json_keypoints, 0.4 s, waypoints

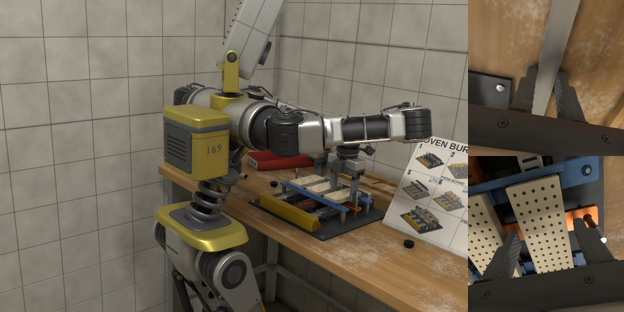R 388 -140 69, 0 0 -100, 0 -100 0, 65. L 567 113 7, 0 0 -100, 100 0 0, 23. Base. Camera -728 -1010 602, 59 75 -29, 79 -61 3
{"right": {"points": [388.8, -139.6, 189.4, 388.3, -97.0, 69.4, 388.1, -182.2, 69.4]}, "left": {"points": [567.2, 112.7, 127.2, 588.7, 112.7, 7.2, 545.4, 112.8, 7.3]}, "base": [0.0, 0.0, 0.000]}

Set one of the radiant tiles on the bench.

{"right": {"points": [388.8, -139.8, 190.3, 388.3, -110.1, 70.3, 388.2, -169.3, 70.3]}, "left": {"points": [567.0, 112.9, 127.9, 596.4, 112.9, 7.9, 537.1, 113.0, 8.0]}}
